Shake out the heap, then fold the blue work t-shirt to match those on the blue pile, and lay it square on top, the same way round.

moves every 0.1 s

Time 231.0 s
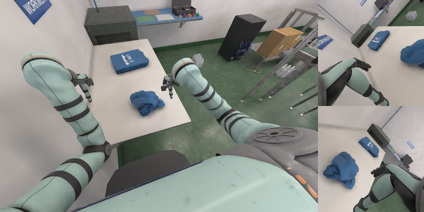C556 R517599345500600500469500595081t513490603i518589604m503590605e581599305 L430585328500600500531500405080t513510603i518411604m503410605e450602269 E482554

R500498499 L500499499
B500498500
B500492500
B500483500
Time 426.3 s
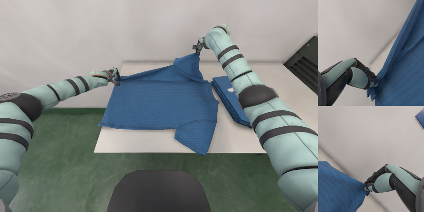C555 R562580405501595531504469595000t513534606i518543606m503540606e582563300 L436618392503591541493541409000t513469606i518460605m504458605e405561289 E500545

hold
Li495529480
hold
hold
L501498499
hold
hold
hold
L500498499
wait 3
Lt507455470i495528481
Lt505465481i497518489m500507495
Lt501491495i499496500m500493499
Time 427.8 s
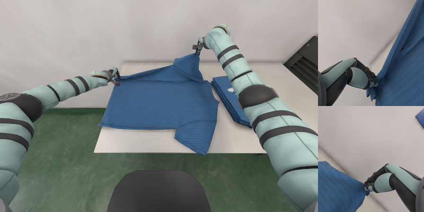C555 R562580405501595531504469595000t513534606i518543606m503540606e582563300 L436618392503591541493541409000t513469606i518460605m504458605e405561289 E500545

Lt500511499i500482500m500483500
Lt500515500i499480500m501483501
Lt500518501i500481499m501487501
Lt500508500i500493500m500495500
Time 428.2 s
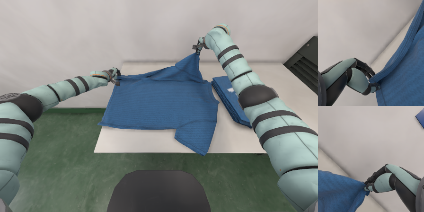C555 R562580405501595531504469595000t513534606i518543606m503540606e582563300 L436618392503591541493541409023t513478605i518442605m503441605e405561289 E500545

Lt500502500m500499500
Lt500499500i500502501
Li500502500
hold
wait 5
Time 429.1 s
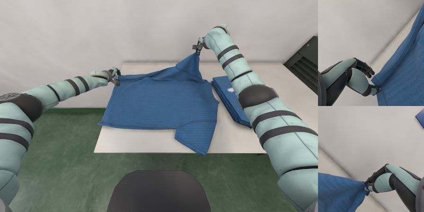C555 R562580405501595531504469595000t513534606i518543606m503540606e582563300 L436618392503591541493541409030t513482605i518440605m504439605e405561289 E500545

R501496499 L499496495
R501493501501500500500 L496492490
R501490503502500499500 L494488487
R502488504503500499500 L494485486
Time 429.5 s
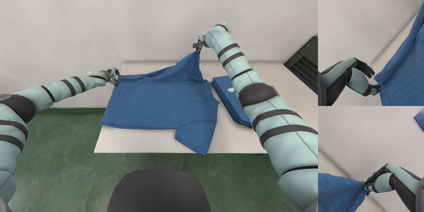C555 R563579406501595532504468595000t513534606i518543606m503540606e581561301 L435616390502591541493541409030t513482605i518440605m504439605e401559286 E500545

R504486506503500500500 L496482488
R504485507503500500500 L498482490e493485497
R504488507503500500500 L500484493
R503490505503500500500 L500487496
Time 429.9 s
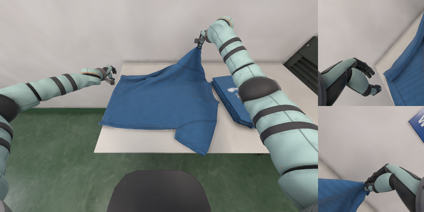C555 R564573411501593536504464593000t513534606i518543606m503540606e579556303 L433608385503591541493541409030t513482605i518440605m504439605e396554284 E500545

R502494501 L500492498
R501497499
hold
hold
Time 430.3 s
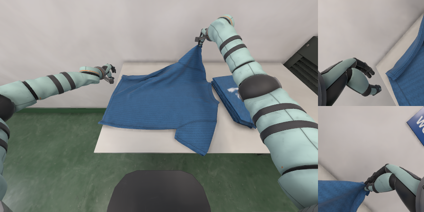C555 R565572412502593537504463593000t513534606i518543606m503540606e578555303 L433607385503591541493541409030t513482605i518440605m504439605e396552284 E500545

L501498498
hold
hold
R500498497
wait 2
R501499497
L502499499t500498500i500502500m500502500
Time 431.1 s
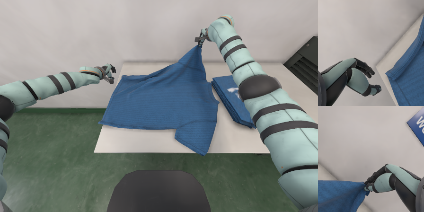C555 R565572412502593537504463593000t513534606i518543606m503540606e579555303 L433607385503591541493541409030t513482605i518440605m504439605e396552284 E500545

L506499501498500500500t501492498i500504499m500503499
L510500504495500500500t500498500i500501500m500502500
L515503506492500500500
L519506507490500501500
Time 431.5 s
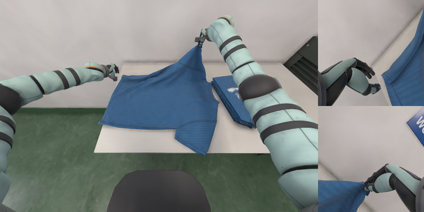C555 R565572412502593537504463593000t513534606i518543606m503540606e579555303 L438609387503595532493532406025t513479604i518441605m504441605e401550288 E500545

L519508507491500501500
L517510506492500501500
L512509503494500501500
L508507501496500500500
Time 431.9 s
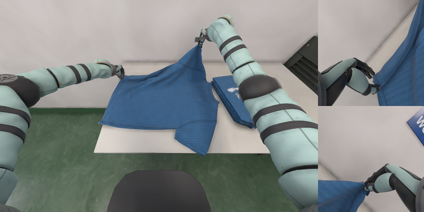C555 R565572412502593537504463593000t513534606i518543606m503540606e578555303 L444614390502598522493522403026t513480605i518441605m504441605e410549294 E500545

L504503499
hold
hold
hold
L500502499
